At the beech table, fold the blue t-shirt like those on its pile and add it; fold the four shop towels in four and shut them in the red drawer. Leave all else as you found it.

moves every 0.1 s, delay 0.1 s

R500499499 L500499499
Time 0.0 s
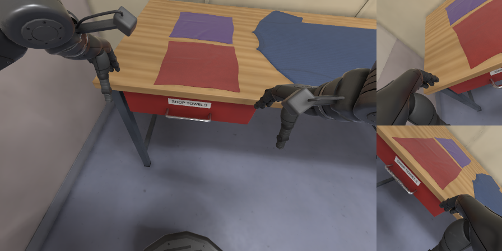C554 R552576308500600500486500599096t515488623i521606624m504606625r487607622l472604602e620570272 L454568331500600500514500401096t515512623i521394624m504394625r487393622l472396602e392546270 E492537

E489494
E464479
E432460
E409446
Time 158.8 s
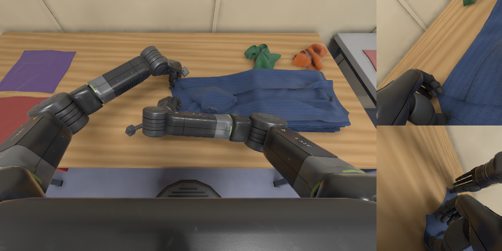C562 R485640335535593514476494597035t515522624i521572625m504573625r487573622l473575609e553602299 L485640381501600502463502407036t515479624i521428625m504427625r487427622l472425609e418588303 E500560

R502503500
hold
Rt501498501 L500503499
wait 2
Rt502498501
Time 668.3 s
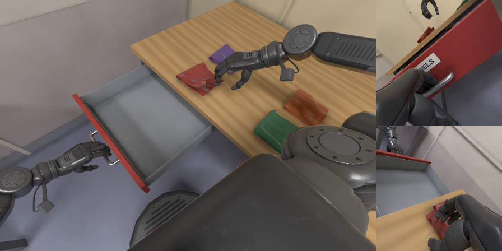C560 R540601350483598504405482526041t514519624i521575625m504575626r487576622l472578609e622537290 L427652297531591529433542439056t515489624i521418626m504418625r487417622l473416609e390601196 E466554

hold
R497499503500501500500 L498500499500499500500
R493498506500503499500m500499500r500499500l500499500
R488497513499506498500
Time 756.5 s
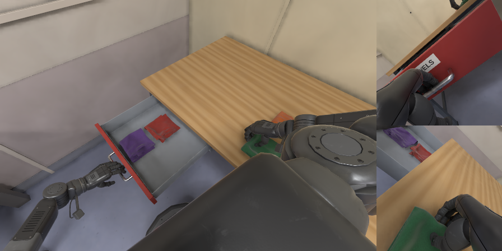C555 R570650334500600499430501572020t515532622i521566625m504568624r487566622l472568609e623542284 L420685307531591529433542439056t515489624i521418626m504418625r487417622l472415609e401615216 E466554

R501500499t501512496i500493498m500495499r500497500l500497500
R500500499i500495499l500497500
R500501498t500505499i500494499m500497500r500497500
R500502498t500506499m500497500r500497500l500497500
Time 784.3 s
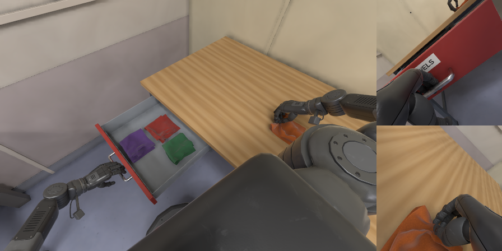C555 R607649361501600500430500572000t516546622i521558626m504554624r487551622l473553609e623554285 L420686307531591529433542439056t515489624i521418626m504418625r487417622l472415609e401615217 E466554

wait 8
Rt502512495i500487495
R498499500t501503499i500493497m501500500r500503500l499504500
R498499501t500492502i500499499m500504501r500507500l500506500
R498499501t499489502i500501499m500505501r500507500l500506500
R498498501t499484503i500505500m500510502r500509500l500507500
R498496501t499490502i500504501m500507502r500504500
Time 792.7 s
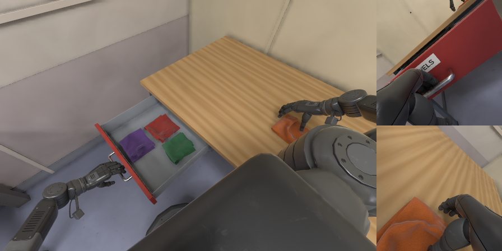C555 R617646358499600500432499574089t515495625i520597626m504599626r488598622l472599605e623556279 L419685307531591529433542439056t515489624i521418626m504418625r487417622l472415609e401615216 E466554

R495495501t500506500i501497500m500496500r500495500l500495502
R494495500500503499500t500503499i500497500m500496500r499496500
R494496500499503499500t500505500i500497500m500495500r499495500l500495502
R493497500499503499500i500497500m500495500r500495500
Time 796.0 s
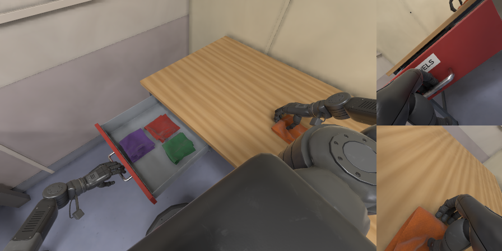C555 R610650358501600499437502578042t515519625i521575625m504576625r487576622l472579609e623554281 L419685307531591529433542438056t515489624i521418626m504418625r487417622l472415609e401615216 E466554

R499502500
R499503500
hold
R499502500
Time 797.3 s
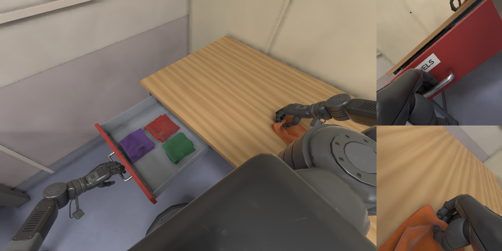C555 R610651357501600499437502578008t517543619i521563623m504568623r487568622l473570609e623555281 L420685307531591529433542438056t515489624i521418626m504418625r487417622l472415609e401615216 E466554

R501501497t501505499m500496500r500496500l500496500
R501502497t501506499i499493499m500496500r500496500l500496500
R501502497t501507498i499492499r500496500l500497500
R502502497m500497499l500497500
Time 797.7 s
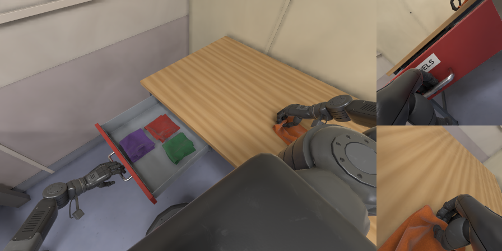C555 R611651357501600499437501578004t516544620i521563624m504563624r487564622l472565609e624555280 L420685307531591529433542439056t515489624i521418626m504418625r487417622l472415609e401615216 E466554

R502503497t501508497i500490497m500496499r500496500l500497500
R503503496
Rt501508497i500490497l500498500
R502503496r500498500
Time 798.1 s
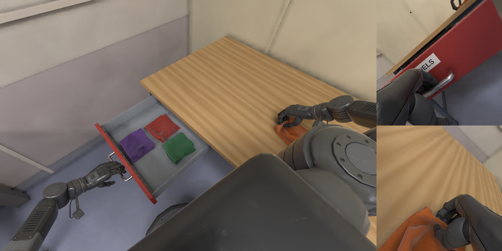C555 R611651356500600499437501578001t516545620i521561624m504561624r487560622l472562609e624556279 L420686307531591529433542438056t515489624i521418626m504418625r487417622l472415609e401615216 E466554

R502502496m500497499
R502503495t501508497i499489497m500496499l500499500
R502503496
Rt501509496
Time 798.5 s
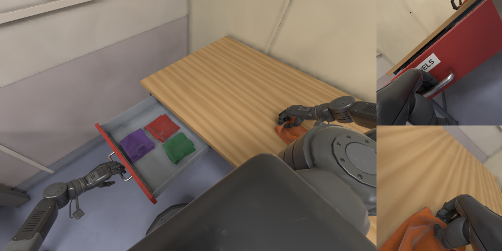C555 R612651356500600499437501578001t516545620i521562624m504561624r487558622l472560609e624556278 L420686307531591529433542438056t515489624i521418626m504418625r487417622l472415609e401615216 E466554

Rm501496499r500499500l500499500
R501502498
Ri500489497
Rr500499499
Rt501510496l500499500
Ri499488496m500495498r500499500
Rr500499500
hold
R501499498
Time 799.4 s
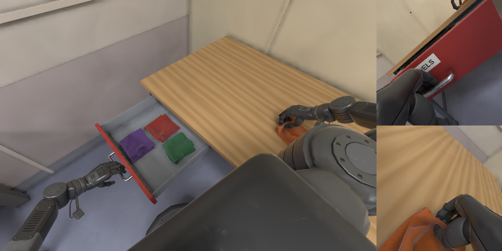C555 R612650355500600499437501578000t516545620i521561625m504560624r487557622l472558609e624556278 L420685307531591529433542439056t515489624i521418626m504418625r487417622l472415609e401615216 E466554

R501494499r500499500
R499488500
R497483501
R496481501499499499500t501511495
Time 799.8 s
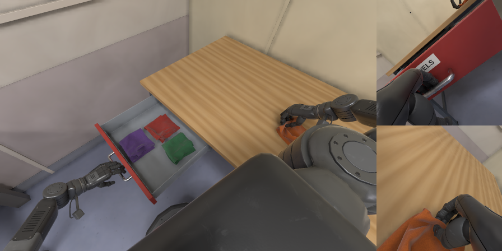C555 R612648355501600499437502578000t516545621i521560625m504560624r487556622l472558609e624554277 L419685307531591529433542439056t515489624i521418626m504418625r487417622l472415609e401615216 E466554

R496480501498499498500
R496480501498498499500
R497480501498498499500
R497481501
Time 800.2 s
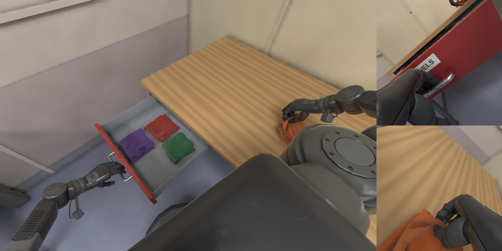C555 R611640355503600497436504576000t516545621i521560625m504560624r487556622l472558609e624548277 L419685307531591529433542438056t515489624i521418626m504418625r487417622l472415609e401614216 E466554

R496482501499499499500
R496485500499499499500l500499500
R497489500499499499500
hold
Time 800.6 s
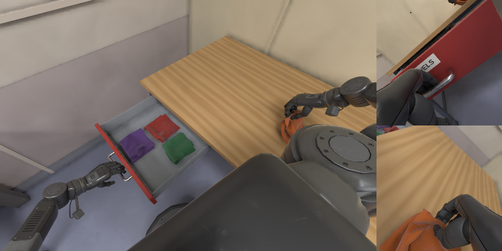C555 R611634355504600496435506575000t516545621i521560625m504560624r487556622l472558609e624544276 L419685307531591529433542438056t515489624i521418626m504418625r487417622l472415609e401615216 E466554

R498498501
hold
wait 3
R498497500
R497494501
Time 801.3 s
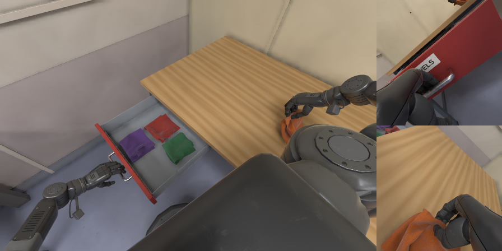C555 R610633355504600495434506575000t516545621i521560625m504560624r487556622l472557609e624543276 L419685307531591529433542439056t515489624i521418626m504418625r487417622l472415609e401615216 E466554

R494490502
R492486503
R489481504499499499500
R486477504
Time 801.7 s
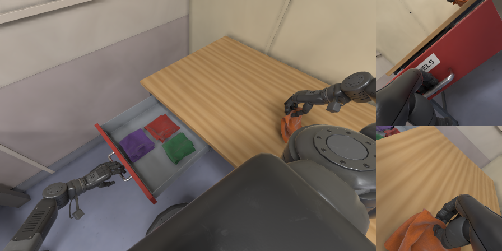C555 R609630356504600495434506575000t516545621i521560625m504560624r487556622l472557609e624542276 L419685307531591529433542438056t515489624i521418626m504418625r487417622l472415609e401615216 E466554

R482474505499499499500
R479473505499500499500
R475476504498499498500e495480507
R471481504498499498500
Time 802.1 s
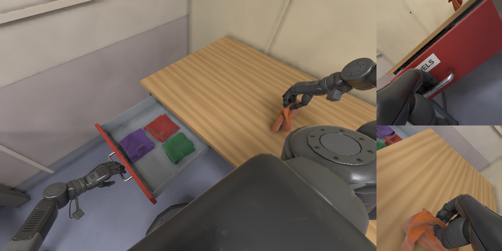C555 R602620358506600494434508574000t516545621i521560625m504560624r487556622l472557609e623536276 L419685307531591529433542438056t515489624i521418626m504418625r487417622l472415609e401615216 E466554

R463486503498499499500
R457489502498499499500
R451492498498499498500
R447493495498499498500
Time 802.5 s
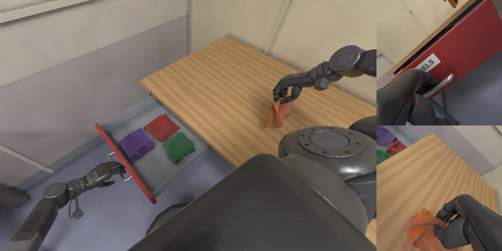C555 R589614359508599491433512573000t516545621i521560625m504560624r487556622l472557609e620528280 L420685307531591529433542438056t515489624i521418626m504418625r487417622l472415609e401614216 E466554

R443494493498499499500
R442495491498499499500
R443496489498499499500
R443497488498499499500
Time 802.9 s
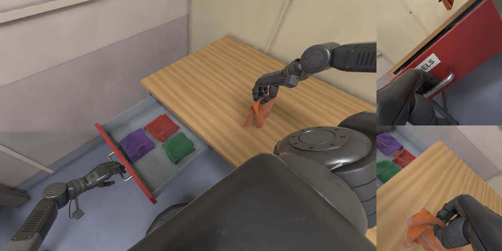C555 R568612356511599489432516571000t516545621i521560625m504560624r487556622l472557609e617522289 L420685307531591529433542438056t515489624i521418626m504418625r487417622l472415609e401614216 E466554

R446498487498500498500
R447499486498500498500
R447499485
R447500485499499499500
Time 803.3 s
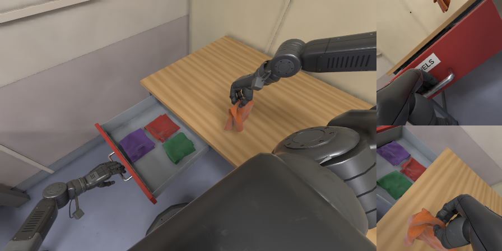C555 R546611351514598486432520570000t516545621i521560625m504560624r487556622l472557609e614526300 L420685307531591529433542438056t515489624i521418626m504418625r487417622l472415609e401614216 E466554

R447501484498499499500
R448502484498500498500
R449503482498500498500
R449503480e461571538
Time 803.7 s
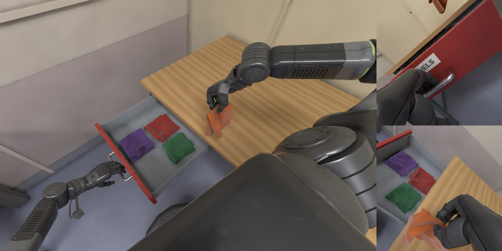C555 R525612344516597484431523569000t516545621i521560625m504560624r487556622l472557609e609546315 L420685307531591529433542438056t515489624i521418626m504418625r487417622l472415609e401614216 E466554

R450504478499499498500e451563536
R452505477498499498500e446554531
R454506475498499498500
R456507473498500498500
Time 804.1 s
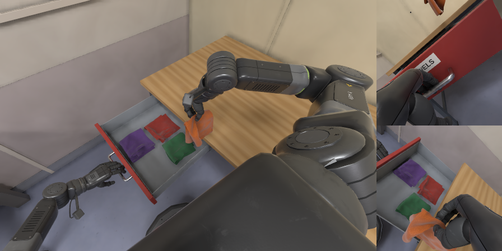C555 R505614336518597482432526568000t516545621i521560625m504560624r487556622l472557609e592572329 L420685307531591529433542438056t515489624i521418626m504418625r487417622l472415609e401614216 E466554

R456510471499500498500
R457514469499500498500
R458519468498499498500
R461522469
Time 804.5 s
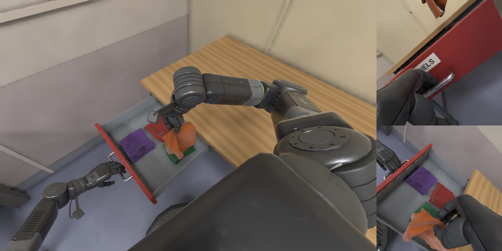C555 R488618324521596480432529568000t516545621i521560625m504560624r487556622l472557609e568588336 L420686307531591529433542438056t515489624i521418626m504418625r487417622l472415609e401614216 E466554

R467525474499500499500
R476526479499500499500
R484526485499500499500
R490526489
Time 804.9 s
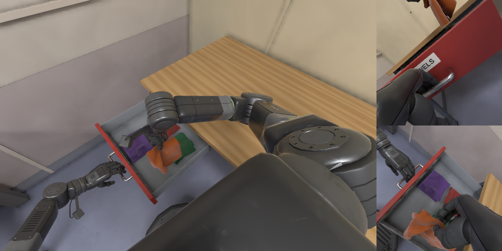C555 R475628314523595478433532567000t516545621i521560625m504560624r487556622l472557609e551598334 L420686307531591529434542438056t515489624i521418626m504418625r487417622l472415609e402614216 E466554

R493526493499500500500
R495524495499500500500
R497520496
R498516497500500500500
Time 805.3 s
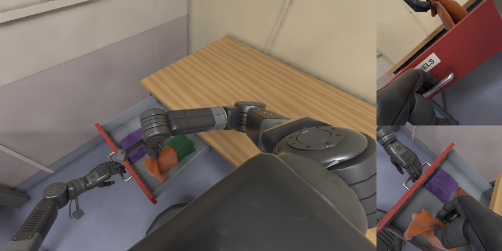C555 R471639311524594476433534566000t516545621i521560625m504560624r487556622l472557609e549603330 L420686307531591529433542438056t515489624i521418626m504418625r487417622l472415609e402614216 E466554

R499511499
R500506499
hold
hold
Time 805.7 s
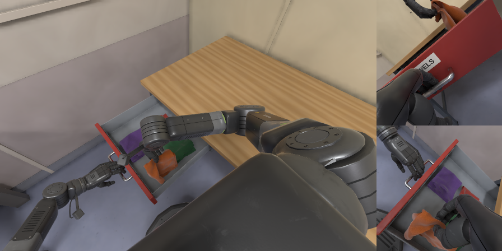C555 R470644310524594476433534566000t516545621i521560625m504560624r487556622l472557609e549604329 L420686307531591529434542438056t515489624i521418626m504418625r487417622l472415609e402614216 E466554

R500500500
hold
hold
hold
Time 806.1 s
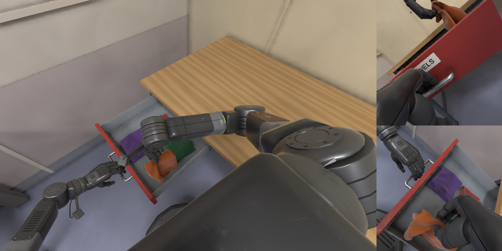C555 R470645310524594476433534566000t516545621i521560625m504560624r487556622l472557609e550605328 L420686307531591529434542438056t515489624i521418626m504418625r487417622l472415609e402614216 E466554

R501499499
R502499499
hold
hold
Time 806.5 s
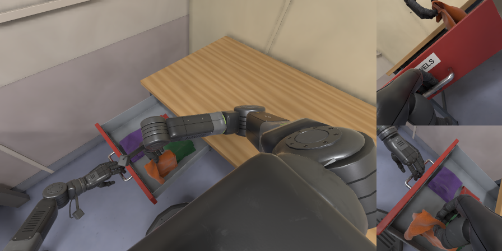C555 R470645310524594476433534566000t516545621i521560625m504560624r487556622l472557609e550605328 L420686307531591529434542438056t515489624i521418626m504418625r487417622l472415609e402614216 E466554

hold
hold
hold
hold
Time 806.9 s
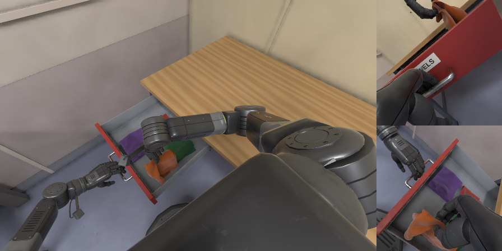C555 R471645310524594476433534566000t516545621i521560625m504560624r487556622l472557609e550605328 L420686307531591529434542438056t515489624i521418626m504418625r487417622l472415609e402614216 E466554

hold
hold
hold
hold
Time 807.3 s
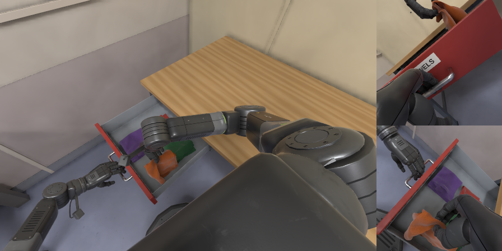C555 R471645310524594476433534566000t516545621i521560625m504560624r487556622l472557609e550605328 L420686307531591529434542438056t515489624i521418626m504418625r487417622l472415609e402614216 E466554

R500500501
R499502502e498497503
R497504504500500499500e497497503
R496506506499500499500
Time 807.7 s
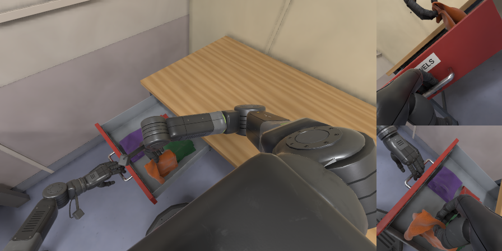C555 R470645310524594476433534566000t516545621i521560625m504560624r487556622l472557609e550604329 L420685307531591529434542438056t515489624i521418626m504418625r487417622l472415609e402614216 E466554

R495509505
R497513504499500499500
R498517502498500498500
R499519501
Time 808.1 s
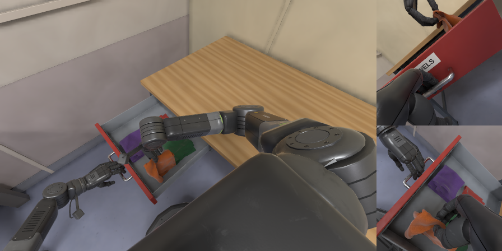C555 R469650312526593475434536566000t516545621i521560625m504560624r487556622l472557609e549604329 L420686307531591529434542438056t515489624i521418626m504418625r487417622l472415609e402614216 E466554

R499521501498500499500
R499521502498500498500
R497521504
R495520505499500499500
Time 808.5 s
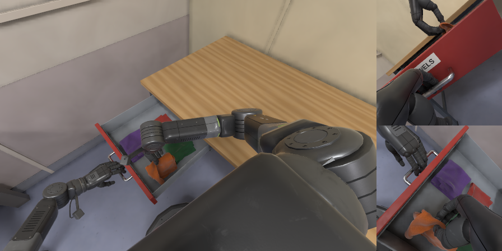C555 R468658313528592472435540565000t516545621i521560625m504560624r487556622l472557609e548607327 L420686307531591529434542438056t515489624i521418626m504418625r487417622l472415609e402614216 E466554

R493519507499500499500
R492518508498500498500
R492517509498500498500
R491517510498500498500
